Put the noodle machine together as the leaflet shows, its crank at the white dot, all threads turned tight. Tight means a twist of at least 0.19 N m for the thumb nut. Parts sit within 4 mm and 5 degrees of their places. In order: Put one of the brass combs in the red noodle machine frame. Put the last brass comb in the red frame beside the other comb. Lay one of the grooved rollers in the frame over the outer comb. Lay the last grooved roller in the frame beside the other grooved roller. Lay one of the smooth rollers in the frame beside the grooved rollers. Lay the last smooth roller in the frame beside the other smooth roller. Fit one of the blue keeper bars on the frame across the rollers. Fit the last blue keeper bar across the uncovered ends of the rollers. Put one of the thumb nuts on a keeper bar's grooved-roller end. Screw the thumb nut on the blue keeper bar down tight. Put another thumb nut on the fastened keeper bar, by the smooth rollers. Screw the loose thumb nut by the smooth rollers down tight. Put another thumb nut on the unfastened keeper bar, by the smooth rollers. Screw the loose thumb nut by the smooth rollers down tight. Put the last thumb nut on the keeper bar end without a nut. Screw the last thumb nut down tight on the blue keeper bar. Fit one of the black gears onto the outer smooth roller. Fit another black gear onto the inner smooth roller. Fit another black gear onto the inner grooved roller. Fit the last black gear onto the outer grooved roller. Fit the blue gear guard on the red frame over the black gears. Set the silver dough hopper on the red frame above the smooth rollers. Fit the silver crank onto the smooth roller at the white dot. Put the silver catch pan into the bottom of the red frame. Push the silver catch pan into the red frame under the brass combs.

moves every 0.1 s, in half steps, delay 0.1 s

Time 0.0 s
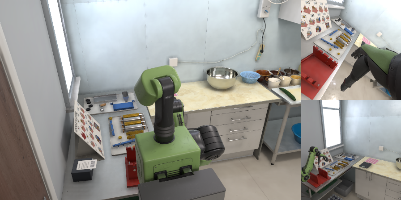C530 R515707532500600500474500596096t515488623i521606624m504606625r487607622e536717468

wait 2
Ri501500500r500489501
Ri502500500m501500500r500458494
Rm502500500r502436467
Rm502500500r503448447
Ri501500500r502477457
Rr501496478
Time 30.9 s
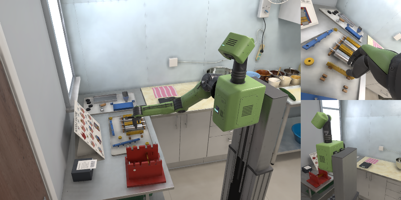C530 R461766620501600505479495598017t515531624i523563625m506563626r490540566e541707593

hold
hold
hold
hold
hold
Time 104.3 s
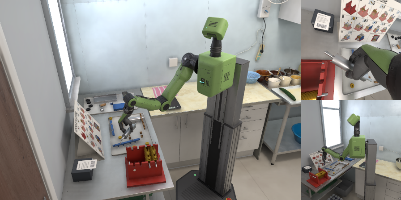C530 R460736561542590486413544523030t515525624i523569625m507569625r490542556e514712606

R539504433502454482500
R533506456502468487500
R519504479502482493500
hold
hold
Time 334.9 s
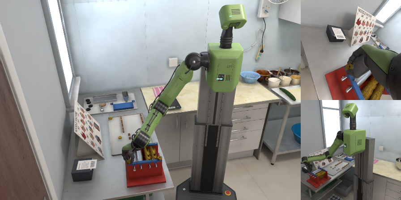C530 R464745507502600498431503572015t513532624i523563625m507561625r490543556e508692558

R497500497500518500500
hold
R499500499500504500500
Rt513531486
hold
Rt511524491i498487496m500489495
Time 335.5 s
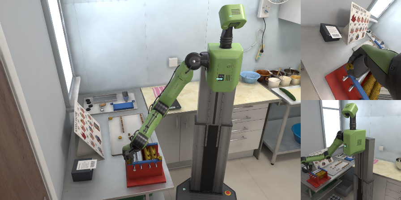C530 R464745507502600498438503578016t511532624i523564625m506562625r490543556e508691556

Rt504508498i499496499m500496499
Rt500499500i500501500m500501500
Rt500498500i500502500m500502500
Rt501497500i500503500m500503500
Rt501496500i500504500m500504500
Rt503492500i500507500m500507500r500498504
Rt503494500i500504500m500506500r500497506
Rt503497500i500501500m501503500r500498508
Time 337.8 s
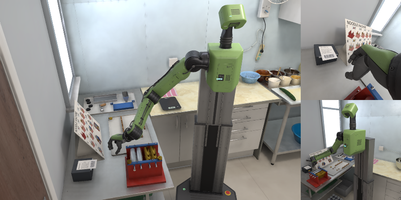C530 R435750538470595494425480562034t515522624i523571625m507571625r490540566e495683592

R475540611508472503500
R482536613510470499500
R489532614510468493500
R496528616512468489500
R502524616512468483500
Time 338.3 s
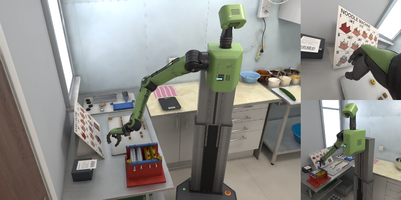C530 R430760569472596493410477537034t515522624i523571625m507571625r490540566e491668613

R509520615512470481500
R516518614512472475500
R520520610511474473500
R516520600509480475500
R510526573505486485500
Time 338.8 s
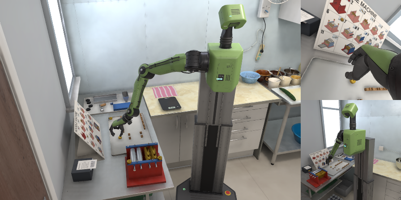C530 R434766599494600499401494510034t515522624i523571625m507571625r490540566e490656622

R503530544500492492500
R499520517
hold
R501500499
hold
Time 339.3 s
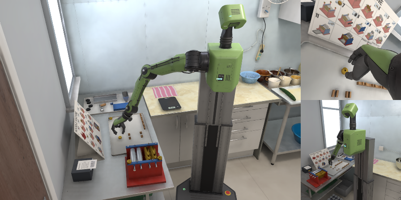C530 R434771607500600499400500505034t515522624i523571625m507571625r490540566e493660624

hold
hold
R501514499
R503530500501498501500
R503534500
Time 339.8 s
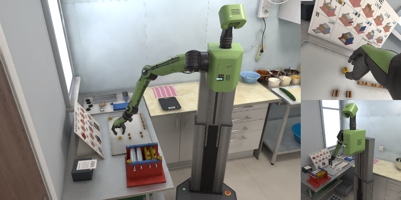C530 R435774607500600500400500504034t515522624i523571625m507571625r490540566e495664623

R501532499500498500500
R499528499
R499524499
R499514499
R500506500
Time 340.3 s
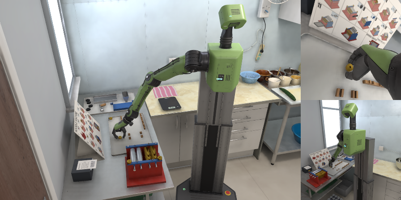C530 R435781607500600500400500503034t515522624i523571625m507571625r490540566e499673621

hold
Rt500503500i500496500m500496500
Rt500504500i500495500m500495500
hold
Rt500504500i500495500m500495500
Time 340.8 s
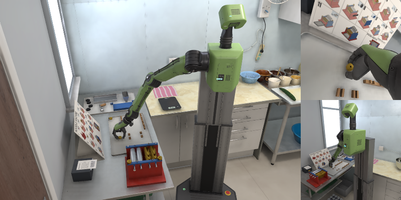C530 R435781607500600500400500503027t515525624i523567625m507567625r490540566e499673621

Rt500503500i500495500m500495500
Rt500503500i500495500m500495500
Rt500504500i500495500m500495500
Rt500501500i500499500m500499500
Rt500505499i500498499m500498499r500500499
Rt501510497i499496498m499497498r500500497
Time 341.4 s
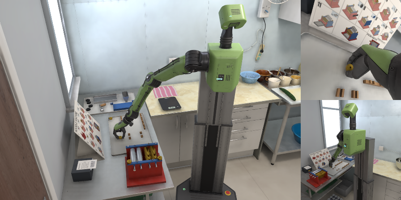C530 R435781607500600500400500503021t515527625i524562626m507562626r490540566e499673621

Rt501512497i499495498m499495498
Rr500500497
Ri499494499m500494498r500500497
hold
Rr500500497
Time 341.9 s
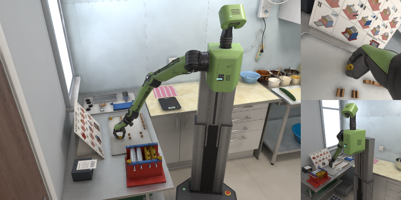C530 R435781607500600500400500503018t516528624i524562625m506561625r490540562e499673621

R500496500t500511497i499494498m500495498r500501497
R500484500
R500468500r500501497
R501458499500502500500
R503456492501504501500
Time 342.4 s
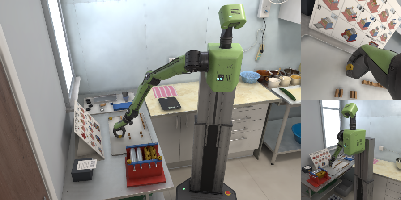C530 R434776607500600500400500504018t515528624i523561625m506561625r490541557e496666623

R501460463503506509500r500501499
R499468432504510516500
R496478405504516521500
R491488391502520523500
R494488385502522520500
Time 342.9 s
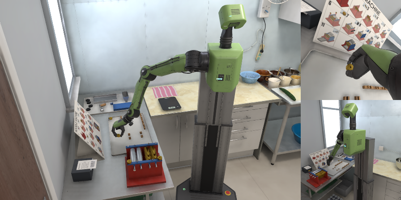C530 R433768591487599503402487513018t515528624i523561625m506561625r490542556e492665618

R498484384501524516500
R502476385500526511500
R505468388500526508500
R511462391498524504500
R514458394497522500500
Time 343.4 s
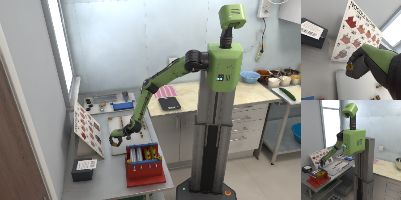C530 R433762560476597508410475536018t515528624i523561625m506561625r490542556e496681601

R519454397496522498500
R526452399495520494500
R532450402495518491500
R536448404493516490500
R540446408493514490500
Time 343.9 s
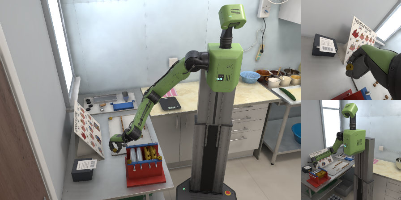C530 R440749533482598508417481553018t515528624i523561625m506561625r490542556e498687580

R541444412493514487500
R542444419495512486500
R541448426495508486500
R533458442495506489500
R524470458496504490500
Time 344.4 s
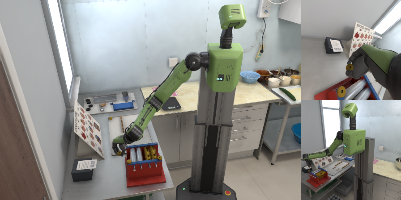C530 R451735511495600503422494562018t515528624i523561625m506561625r490542556e500687562

R513484479t499511497r500501500
hold
hold
R500500500
B499500500
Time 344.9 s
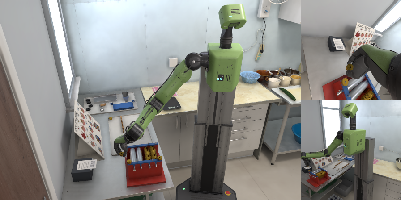C530 R454732507498600502423497563018t514528624i523561625m506561625r490543556e501687559

B491500499
B477500497
B462500493
B451501491
B446501490
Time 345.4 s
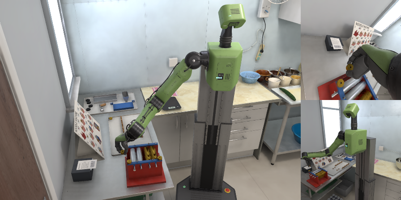C530 R454732519498600503423497564018t514528624i523561625m506561625r490543556e502687575

B449501492
B457500494
B470500497
B486500498
hold
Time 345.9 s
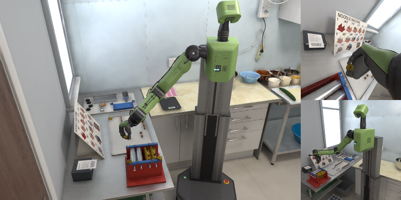C530 R456731546498600502425498566018t514528624i523561625m506561625r490543556e505687597

hold
hold
hold
Rt501511498
hold
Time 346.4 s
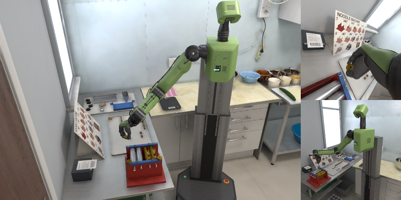C530 R456732546498600502425497566018t514528624i523561625m506561625r490543556e505687597

hold
hold
R506518489499498496500
R511536482496496493500
R510544485496492493500
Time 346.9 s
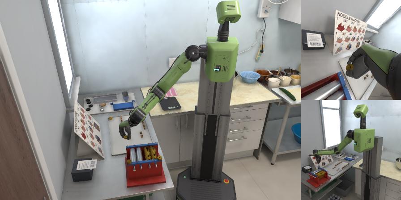C530 R457734544501600501424500565018t515528624i523561625m506561625r490543556e506688595

R504542493497492497500
R501526499499494499500
hold
hold
hold
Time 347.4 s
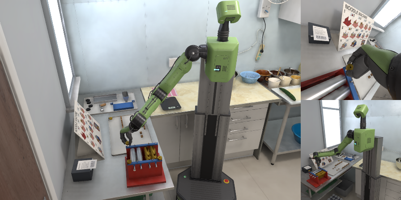C530 R457741543503600500421503561018t515528624i523561625m506561625r490543556e508689595

R500504500499504501500
R500508500499508501500
R500510500
R500512500499500499500
R501512501
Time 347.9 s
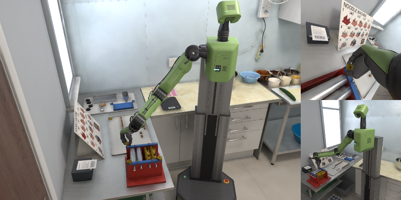C530 R457743543503600499423503564018t515528624i523561625m506561625r490543556e508689594

R503510500500498500500
R500506500
hold
R501500499500500500500
hold
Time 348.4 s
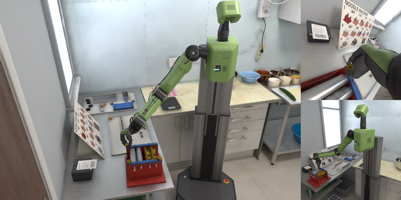C530 R457745543503600498422504563018t515528625i523561625m506561625r490543556e509689594

Rt501508498i499496499m500496499
Rt500503500i500499500m500499500
Rt500499500i500501500m500501500
Rt500498500i500502500m500502500
Rt500497500i500503500m500503500
Rt500496500i500504500m500504500
Rt500489500i500512500m500513500r500498504
Rt500489500i500514500m500515500r500499505
Rm500511500r500499505
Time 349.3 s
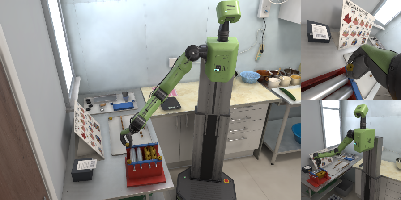C530 R457745543503600498422504563036t515520625i524571626m506571626r490542558e509689594

Rr500499505
Rr500499505
Rr500499504
hold
hold
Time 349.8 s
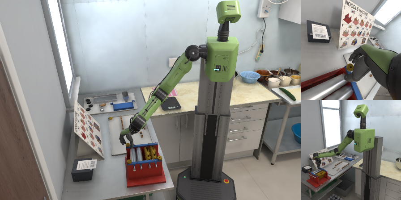C530 R457745543503600498422504563050t515514625i524579626m506579626r490541566e509689594

R499500501
R496502504500500503500
R491504508
R487504512500500503500
R485502514501500504500
R491500508
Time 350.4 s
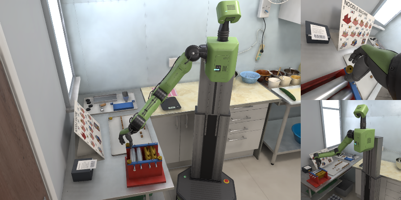C530 R455746545501600498422502563050t515514625i524579626m506579626r490541566e508689596

R497498503
hold
Rt501503500
Rt501503499
hold
R493500498t501504499
R482500495
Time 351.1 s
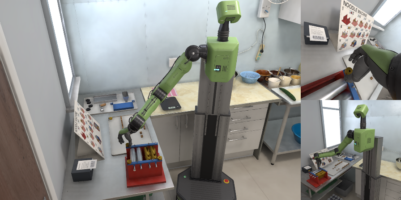C530 R454746545501600499422501563053t515511624i524579626m506579626r490541566e507689596

R473498498500500500500t501506500
R469498505
R473500515501500501500t501510500
R481498523503500503500t499512500
R493498531506500503500t497511499
